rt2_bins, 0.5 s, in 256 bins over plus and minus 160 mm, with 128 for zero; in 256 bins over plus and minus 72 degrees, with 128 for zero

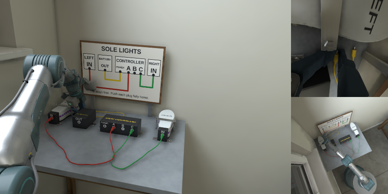R 838 169 12, 37 -10 -92, 89 -23 38, 13. Base. Camera -212 -285 521, 94 9 -34, 12 -99 6

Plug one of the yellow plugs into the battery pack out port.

0 128 128 126 128 128 127 237 128 128 128
